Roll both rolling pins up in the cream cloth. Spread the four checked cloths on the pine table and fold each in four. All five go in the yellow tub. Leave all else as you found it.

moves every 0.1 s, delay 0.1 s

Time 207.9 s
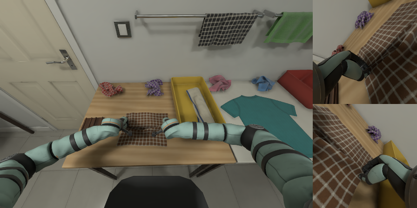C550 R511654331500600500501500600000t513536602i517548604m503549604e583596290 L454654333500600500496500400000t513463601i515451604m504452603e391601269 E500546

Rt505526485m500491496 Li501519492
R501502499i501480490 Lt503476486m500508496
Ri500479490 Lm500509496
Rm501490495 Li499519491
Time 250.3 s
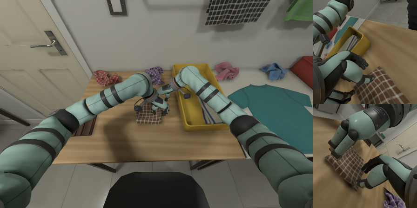C553 R504622344491600500400491500032t513517605i518561606m503562605e575593290 L500620323490599500401490501030t513482605i518439605m504439606e420588294 E500546

R503485494500500493500t500498500i500501500m500501500 L470475495500500492500i500498500m500498500
R503490495499500496500t500494500i500506500m500506500 L469482497499499496500t500503500i500497500m500497500
R503493496t500499500i500501500m500501500 L469489499499498499500
R502495495t500495500i500505500m500505500 L468492500500496500500t500503500i500498500m500498500
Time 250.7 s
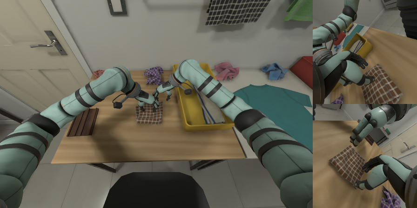C553 R507617343500600499400500501040t512513605i518566606m503566605e578588293 L488610322500600500400500499035t512485605i518437605m504436606e406587290 E500546

R502496495t500498500i500501500m500501500 L465493499500494500500
R502496496t500496500i500504500m500504500 L462493499500492500500t500502500i500498500m500498500
R501496496i500502500m500502500 L459494500499491500500t500502500e473495479
R501496496t500497500i500503500m500503500 L456495501499489501500i500498500e473494476
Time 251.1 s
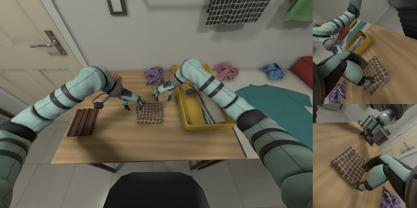C553 R507616341500600499400500501047t512510605i518569606m503569605e579588292 L471608322501600500401501489040t512487605i518435605m504434606e393583282 E500546

R501497496m500502500 L453496502500487501500t500502500i500498500m500498500e472491472
R501497496m500502500 L451496502500486501500e471489469
R501498496 L451497502500485500500e475489470
R501498496 L458498502500487500500e481491475
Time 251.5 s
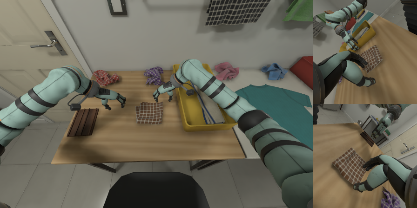C553 R507615340500600499400500501051t512508605i518571606m503572605e581587292 L450607324500600500405500469043t512489605i518433605m503432606e380580270 E500546

L469498502500491501500
R501499499 L485499501
L497499500
hold
